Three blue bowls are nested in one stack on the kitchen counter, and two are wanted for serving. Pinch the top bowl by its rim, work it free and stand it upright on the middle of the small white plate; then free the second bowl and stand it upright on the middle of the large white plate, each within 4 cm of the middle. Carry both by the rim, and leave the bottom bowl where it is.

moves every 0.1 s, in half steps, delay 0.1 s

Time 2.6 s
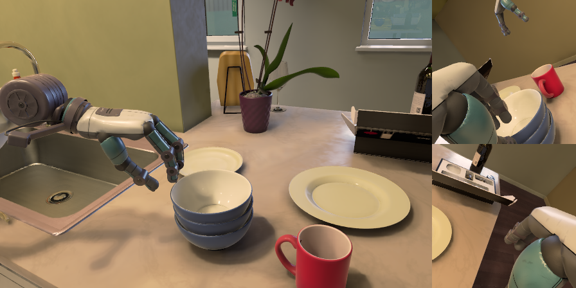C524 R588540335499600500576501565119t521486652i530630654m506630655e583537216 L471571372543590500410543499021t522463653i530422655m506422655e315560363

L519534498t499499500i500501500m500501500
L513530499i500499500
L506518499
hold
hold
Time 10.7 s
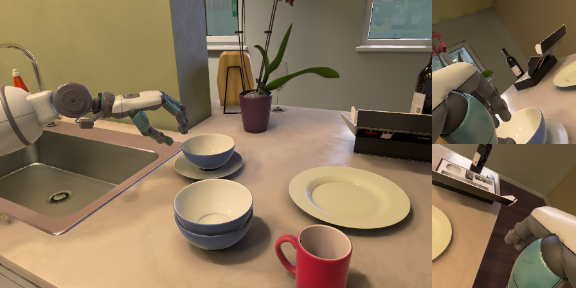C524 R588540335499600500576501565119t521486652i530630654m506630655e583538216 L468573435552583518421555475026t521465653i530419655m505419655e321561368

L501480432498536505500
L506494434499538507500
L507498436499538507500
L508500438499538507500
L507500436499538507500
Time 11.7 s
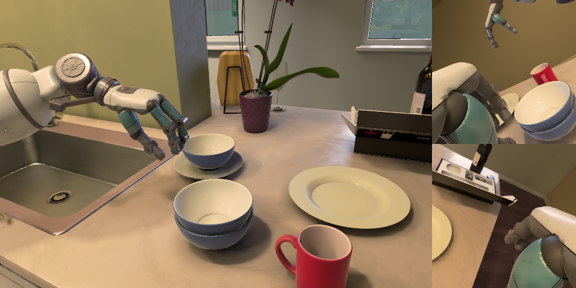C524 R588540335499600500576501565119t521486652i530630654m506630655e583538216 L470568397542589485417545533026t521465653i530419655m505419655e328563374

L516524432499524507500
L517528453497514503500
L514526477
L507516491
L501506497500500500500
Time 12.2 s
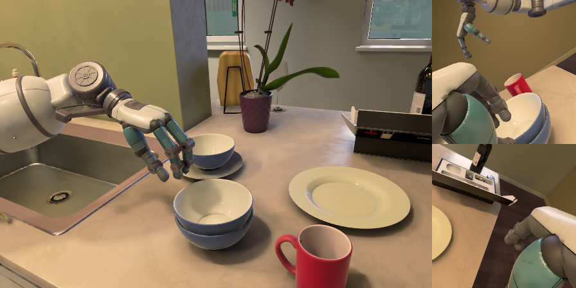C524 R588540335499600500576501565119t521486652i530630654m506630655e583538216 L473574383537590479421543545026t521465653i530419655m505419655e332564377

hold
hold
L507514501t500497500i500504500m500504500
L511526500t500498500i500502500m500501500
L514534496t501491498i500506498m500503499
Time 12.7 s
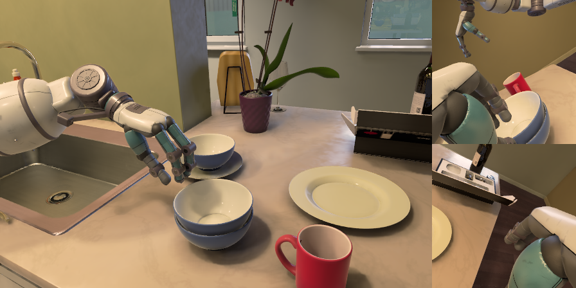C524 R588540335499600500576501565119t521486652i530630654m506630655e583538216 L474576383537591479421542545023t521464653i530421655m505421655e332564377

L515534494t500499500i500502500m500502500
L513530494t500498500i500502500m500502500
L509524496t500494499i500505499m500503499
Lt500501501i500499500m501500500
L501502497m500499501
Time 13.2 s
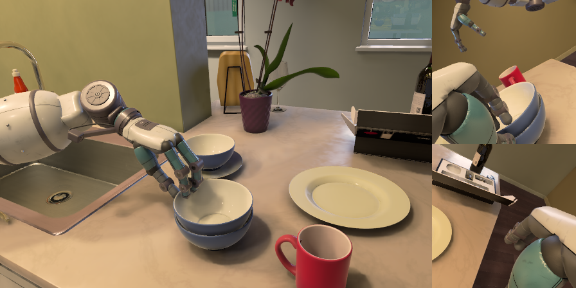C524 R588540335499600500576501565119t521486652i530630654m506630655e583538216 L477584382537591479421543545011t522457652i530427653m506424654e333566378

Lm500499501
L500500500t500498500i500502500m500503500
Lt500495500i500504501m500506500
Li500504500
Lt499496500i500505500m500505500
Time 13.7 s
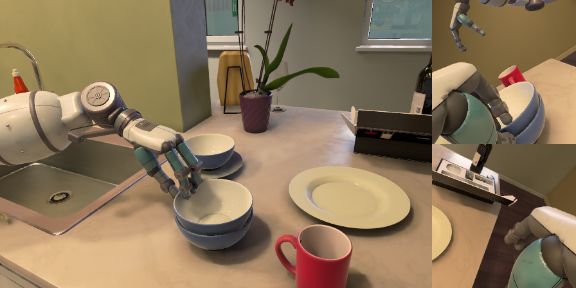C524 R588540335499600500576501565119t521486652i530630654m506630655e583538216 L477584382537590479421543545011t522457653i530426655m506427655e333566378

Lt499496500i500506500m500506500
Lt500496500m500501500
Lt500496500i500506500m500500499
Lt501495498i500504498m500504498
Lt502486495i499509496m500508497
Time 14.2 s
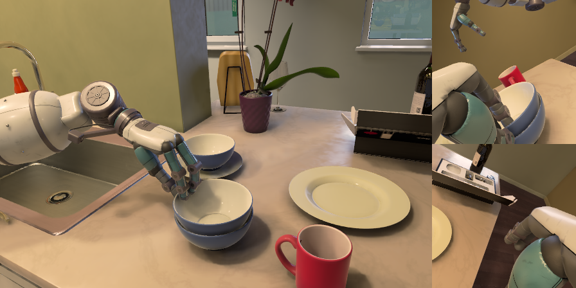C524 R588540335499600500576501565119t521486652i530630654m506630655e583538216 L477584382537590479421543545003t521454654i530432656m506430655e333566378

Lt502483493i499511495m501508497
hold
Lt502481493i500512495m501507497
Lt502480493m500508497
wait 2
L500492500499500498500
L500482500498500494500t502479491i499513494
L498472501493500490500t503477491i499514494m501508496
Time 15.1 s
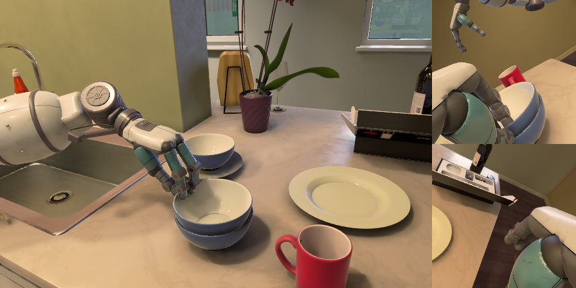C524 R588540335499600500576501565119t521486652i530630654m506630655e583538216 L477583382537590479422543545000t521453653i530433654m506432655e333566378

L498466501492500486500
L498454501493500488500t502481493i499513495
L500446500494500492500t502478491i499515493m500509495
L502450499t502477491i499516493m500510495
L502464499
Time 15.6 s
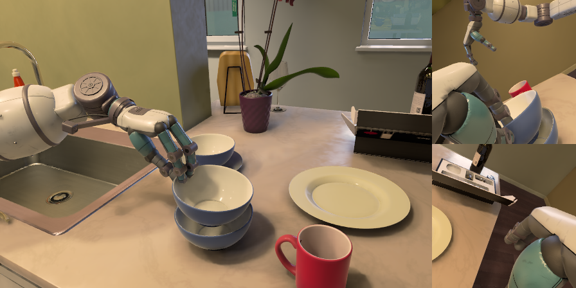C524 R588540335499600500576501565119t521486652i530630654m506630655e583538216 L478573382545585474426552542000t522452652i531432655m506431655e332565377

L500480500i498516493
hold
hold
hold
L512494502
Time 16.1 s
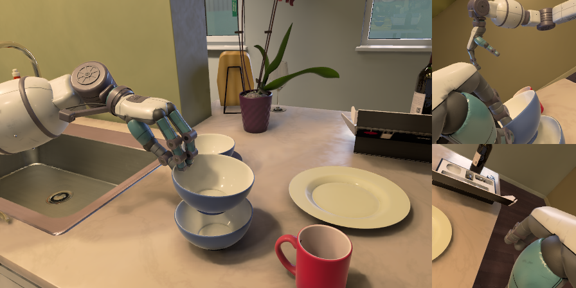C524 R588540335499600500576501565119t521486652i530630654m506630655e583538216 L478568382545585474426552542000t522452652i529432654m506432655e333565378

L524490505
L542490510
L558492514498500496500
L576492519e571514539
L588492521
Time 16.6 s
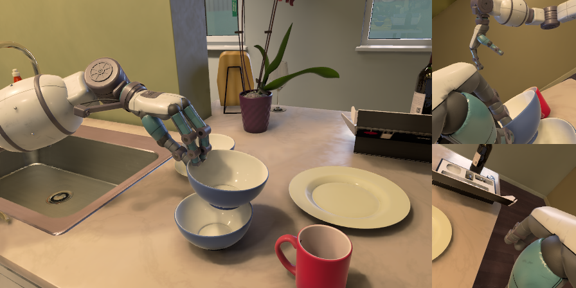C524 R588540335499600500576500565119t521486652i530630654m506630655e583538216 L486566384546585473426553542000t521452652i529432654m506432655e342568383

L592496521501496497500
L595504522501490497500
L592508521500482496500
L592512521500476496500e550504515
L590514522501470493500e540496511
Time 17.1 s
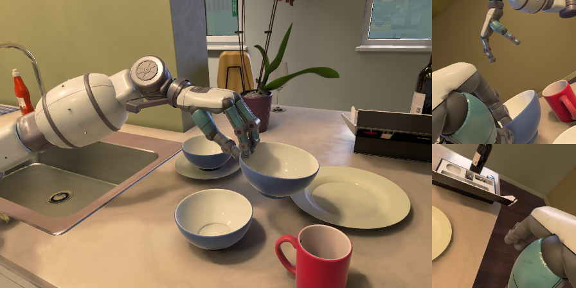C524 R588540335499600500576501565119t521486652i530630654m506630655e583538216 L511567390548585476424553537000t521452652i529432654m506432655e364571392

L591516519503466492500
L590518518503466492500
L590518518501466493500
L584528518501468493500
L572538515503472492500e540492507
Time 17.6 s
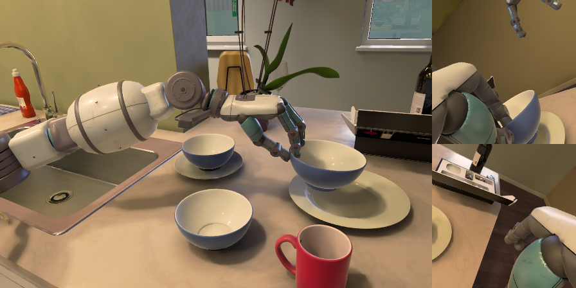C524 R588540335499600500576501565119t521486652i530630654m506630655e583538216 L537573396555583492418555515000t521452652i529432654m506432655e378570396

L548548510503478492500e523498503
L526550504502486495500e509508501
L509544501500492496500e500510500
L501532502
L498520501
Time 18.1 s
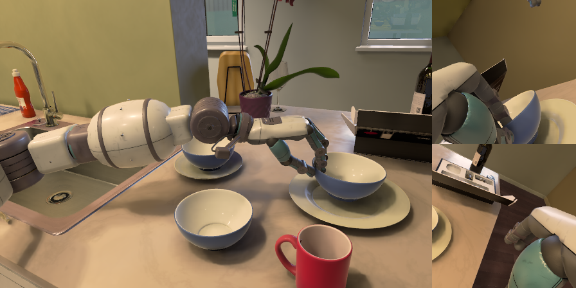C524 R588540335499600500576501565119t521486652i530630654m506630655e583538216 L549585399557582502418557501000t521452652i529432654m506432655e384570397

L499512498
L499506498502500499500t501478491i500517493
hold
hold
hold
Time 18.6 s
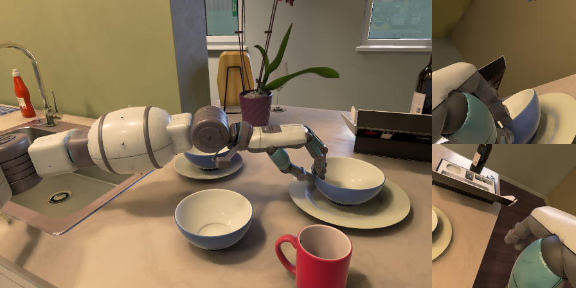C524 R588540335499600500576501565119t521486652i530630654m506630655e583538216 L549588399558582503418558501000t521452652i530432654m506432655e384572397

L500500500500500500500t500489496i500508497m500505498
Lt500501500i499500500m500501500
Li500499500m500499500
Li500499500
Lt500500499i500499500m500499500
Li500499500m500499500
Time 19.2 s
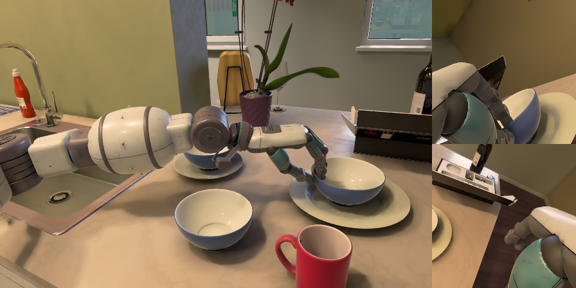C524 R588540335499600500576501565119t521486652i530630654m506630655e583538216 L549589399558582503418558501004t521454653i530430655m506430655e384572397

Lt500504500i500495500m500495500
Lt500508501i500493500m500492500
Lm500494499
Lt500503501
hold
hold
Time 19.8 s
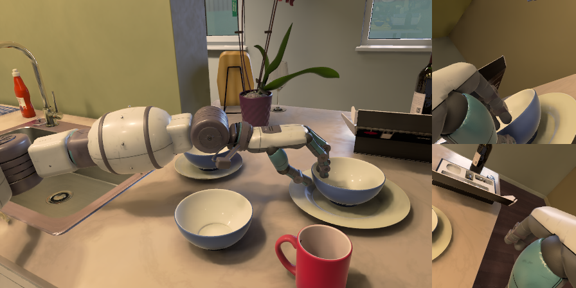C524 R588540335499600500576501565119t521486652i530630654m506630655e583538216 L549588399558582503418558501018t521462653i530423655m506423654e384572397

L497494499t500503500i500497500m500497500
L494482501t500506500i500494500m500494500
L487464501
L480448500
L469434498
L456426499e467472495
